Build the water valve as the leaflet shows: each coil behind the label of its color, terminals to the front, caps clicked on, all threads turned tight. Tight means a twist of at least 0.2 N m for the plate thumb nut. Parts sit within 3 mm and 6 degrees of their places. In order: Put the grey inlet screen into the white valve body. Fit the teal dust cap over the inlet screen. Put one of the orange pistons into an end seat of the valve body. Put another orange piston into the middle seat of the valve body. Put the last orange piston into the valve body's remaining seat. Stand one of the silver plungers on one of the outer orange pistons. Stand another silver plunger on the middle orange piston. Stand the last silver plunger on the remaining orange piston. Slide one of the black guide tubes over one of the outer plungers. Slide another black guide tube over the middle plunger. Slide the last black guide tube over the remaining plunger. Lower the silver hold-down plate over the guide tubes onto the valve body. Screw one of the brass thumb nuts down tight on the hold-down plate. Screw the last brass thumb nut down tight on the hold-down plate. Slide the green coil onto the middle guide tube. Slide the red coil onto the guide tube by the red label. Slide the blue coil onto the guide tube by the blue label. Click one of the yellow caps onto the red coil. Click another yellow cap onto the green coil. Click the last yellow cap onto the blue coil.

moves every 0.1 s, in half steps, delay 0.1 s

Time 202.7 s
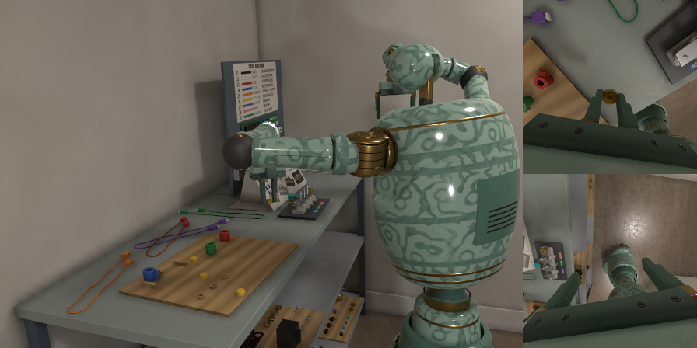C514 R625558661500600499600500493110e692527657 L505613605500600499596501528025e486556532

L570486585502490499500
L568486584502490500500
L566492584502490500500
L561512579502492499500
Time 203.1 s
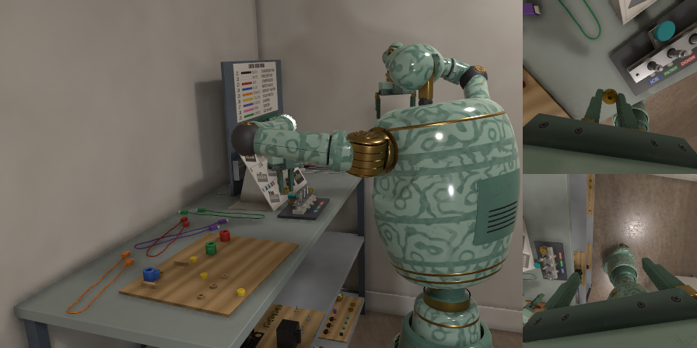C514 R625558661500600499600500493110e692527657 L520611623499600499594501535025e491552555

L550534564502492499500
L528548536
L507550512
L498538500
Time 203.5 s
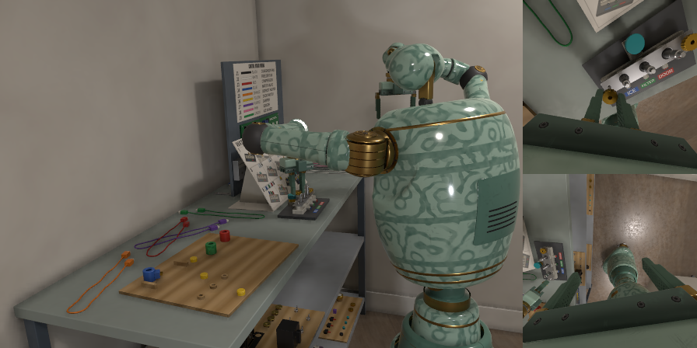C514 R625558661500600499600500493110e692527657 L530618635500600500592500539025e498554570

L499522498500500500500
L500510498
hold
hold
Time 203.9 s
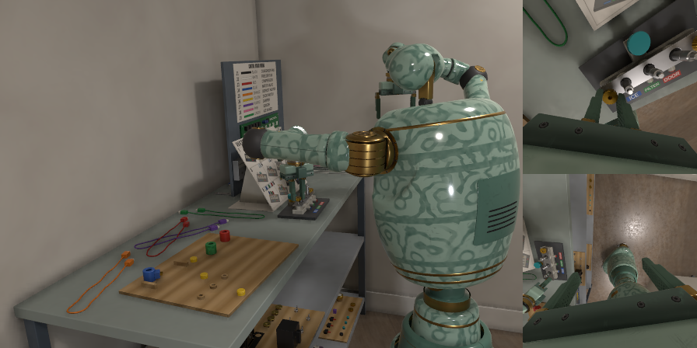C514 R625558661500600499600500493110e692527657 L529623635500600500592500539025e498558570

hold
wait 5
L500500498
L501504496
L501506496
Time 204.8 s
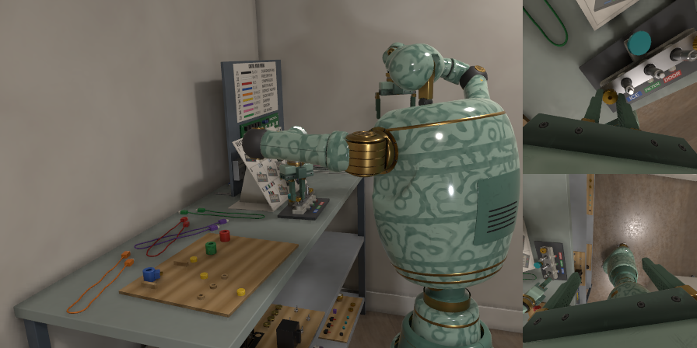C514 R625558661500600499600500493110e692527657 L529623634500600500592500539025e497558570

L500506498
L500504500
L500504500
L500506500
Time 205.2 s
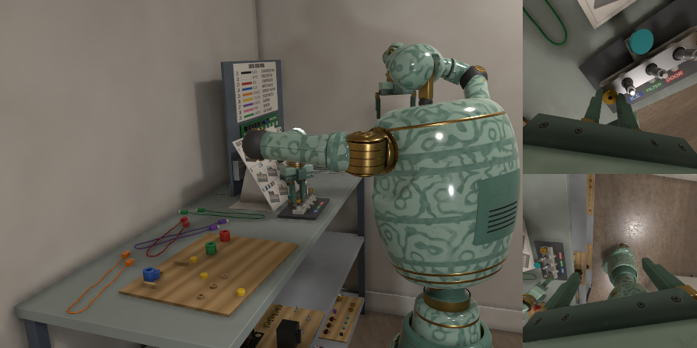C514 R625558661500600499600500493110e692527657 L529624634500600500592500539025e497558570

L498508500
L498506500
L500500500
hold
hold
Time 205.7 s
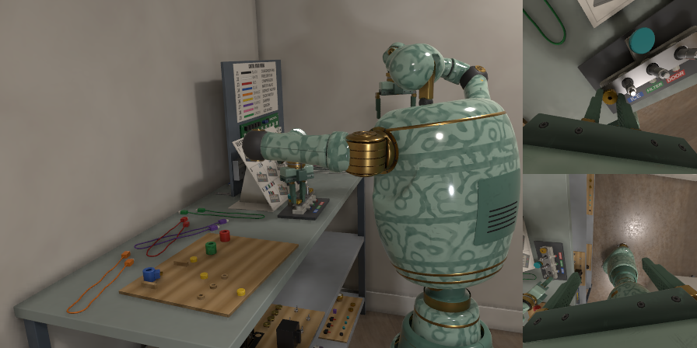C514 R625558661500600499600500493110e692527657 L529625634500600500592500539025e497559570

hold
hold
hold
L498500500500514500500
L498500501502534500500
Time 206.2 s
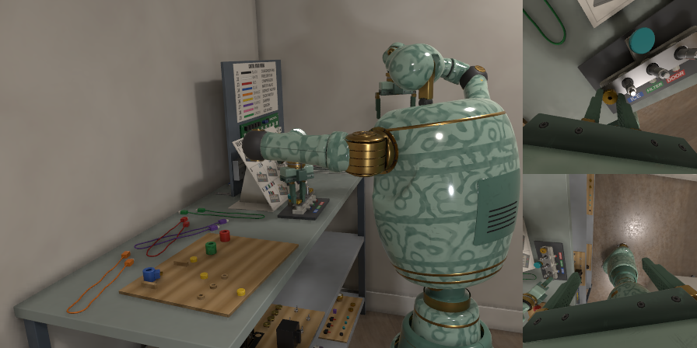C514 R625558661500600499600500493110e692527657 L529625634500600500592500538025e497559570

L498500501502558500500
L498500501501578502500
L498500501501586502500
L498500501501588502500
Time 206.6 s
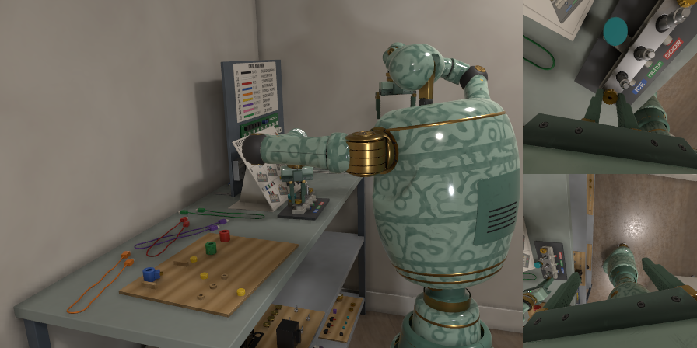C514 R625558661500600499600500493110e692527657 L529625634500600500600500491025e497562570

L498500500501588502500
L498500500501588502500
L498500500501590502500
L498500500501588502500
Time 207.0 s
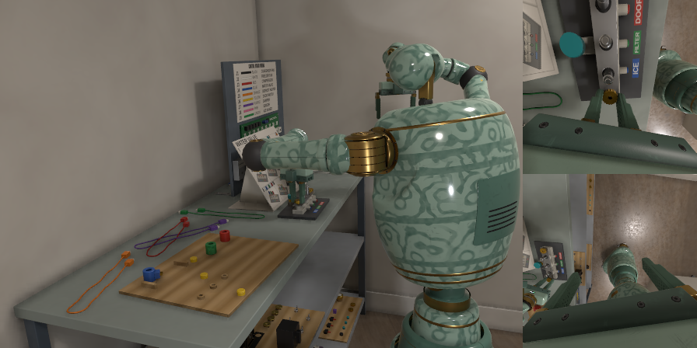C514 R625558661500600499600500493110e692527657 L529625634500600500573500431025e497566569

L498500500501588502500
L498500500501574502510
L498500500502504500506
L498500500500432500500
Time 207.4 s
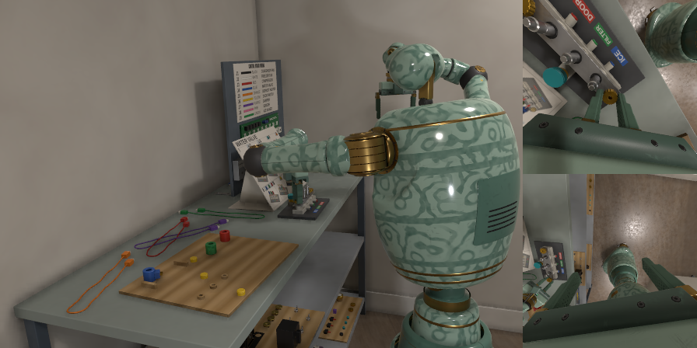C514 R625558661500600499600500493110e692527657 L529625634500600500526500404032e497570569

L502498500500398500500
L502498500500392500500
L502500499500392500500
L500500498500392498500
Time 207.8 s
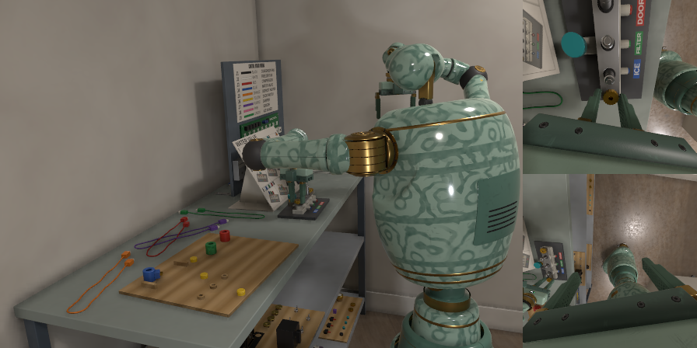C514 R625558661500600499600500493110e692527657 L529625634500600500585500447031e497566569

L500498498500392498500
L500498500499392498500
L502498500499392498500
L502498499500406498469
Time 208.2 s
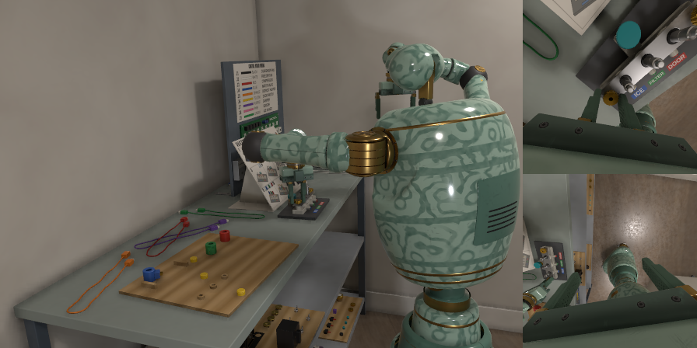C514 R625558661500600499600500493110e692527657 L529625634500600500599500517031e497560570

L500498498500484500500
L499498498500566502500
L499498498502602500500
L499498498502608500500
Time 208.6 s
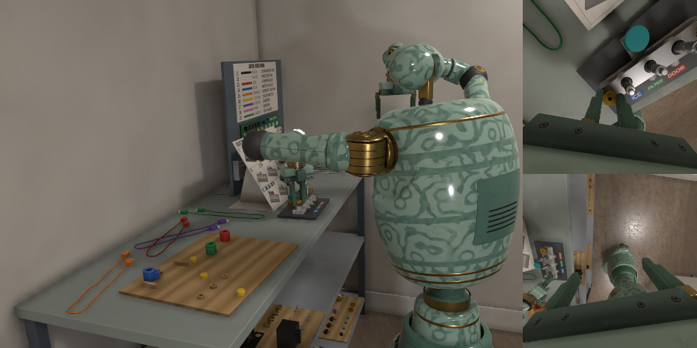C514 R625558661500600499600500493110e692527657 L529625634500600500598500521025e497559570

L499498498500610502500
L499498498500610502500
L499498498501608502500
L497498497501608502500
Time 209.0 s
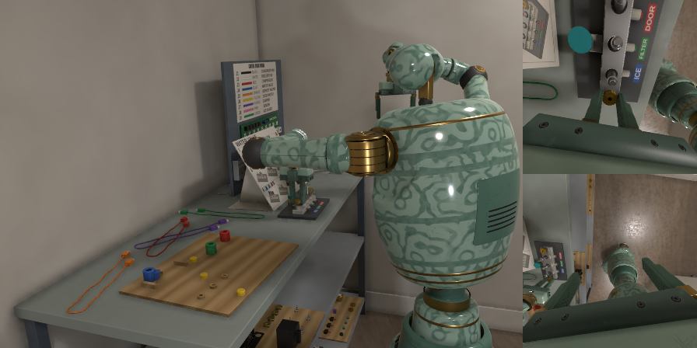C514 R625558661500600499600500493110e692527657 L529625634501600500582499443025e497565570

L497498497501608502500
L496498499501594502510
L496498499501518502506
L499498498502436500500e498492500
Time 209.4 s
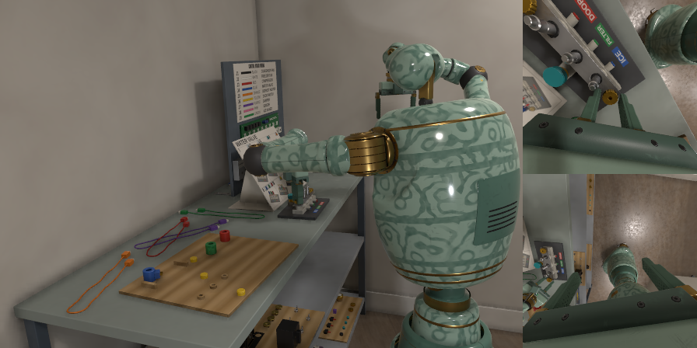C514 R625558661500600499600500493110e692527657 L529625634501600500527499404035e497570569

L500500498500398500500
L500500500498392500500
L502498500500392500500
L502498500500392498500
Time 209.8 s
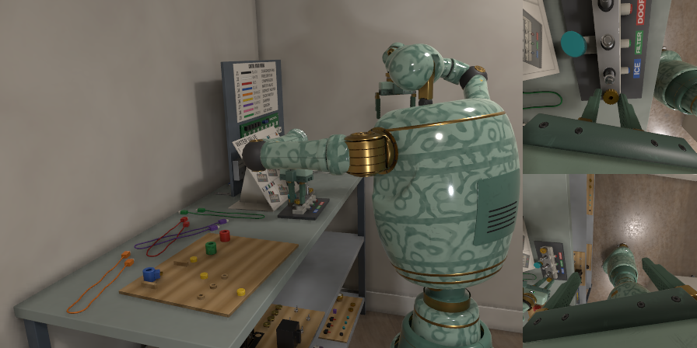C514 R625558661500600499600500493110e692527657 L529625634500600500585500447031e497566569

L500498498500392498500
L500498498499390498500
L502498500499392498500
L502498500500400500500
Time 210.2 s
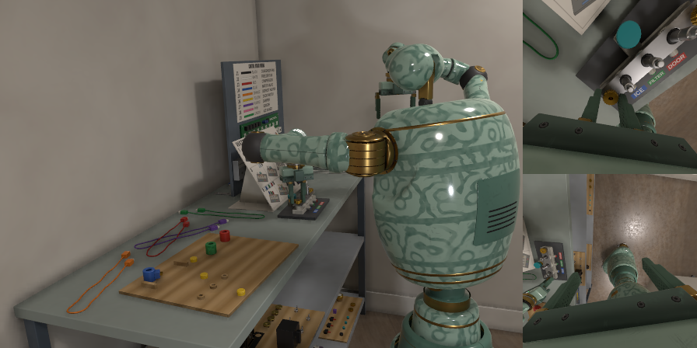C514 R625558661500600499600500493110e692527657 L529625634500600500596500527031e497560570

L500498498500438500500
L500498498500478500500
hold
L500500500
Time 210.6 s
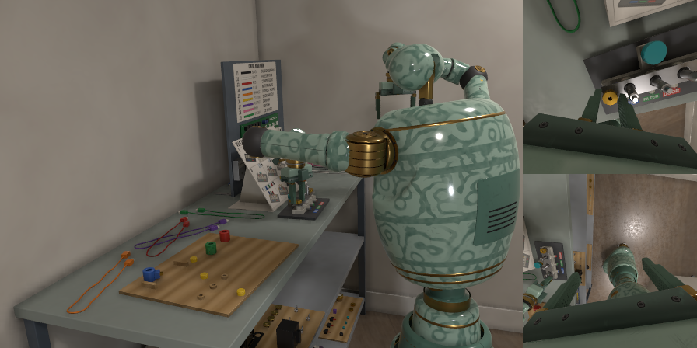C514 R625558661500600499600500493110e692527657 L529625634500600500579500561031e498557570

L500500500500508500470
L500500498500546500500
L500500498500588500500
L499500498502606500500
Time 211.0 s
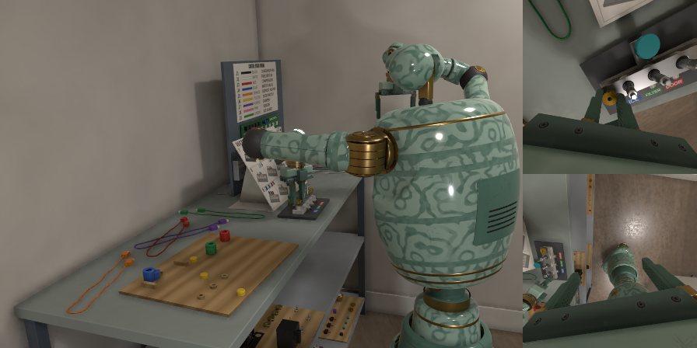C514 R625558661500600499600500493110e692527657 L529625634500600500591500541025e497558570

L499498498502608500500
L499498498500608502500
L499498498500608502500
L497498497501608502500
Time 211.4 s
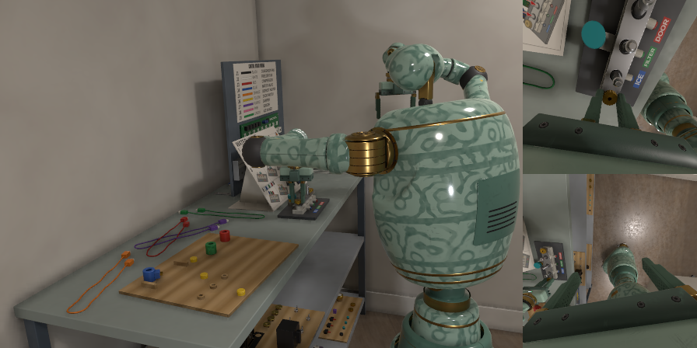C514 R625558661500600499600500493110e692527657 L529625634500600500592500460025e497564570

L497498497501608502500
L497498497501608502500
L496498499501594502510
L496498499501516502506
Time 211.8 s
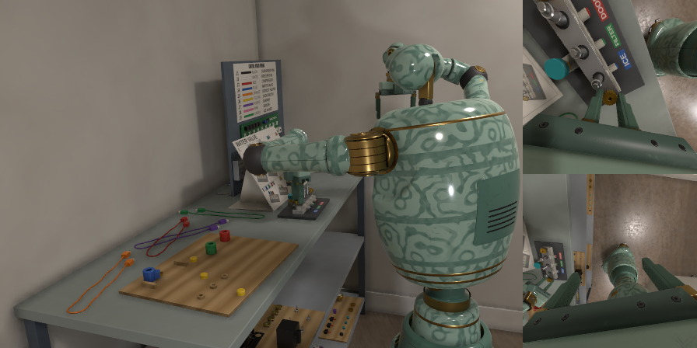C514 R625558661500600499600500493110e692527657 L530625634501600500535499406027e497569569

L499500498500434502500
L500500498500398500500
L502498500500392500500
L500498500500392498500
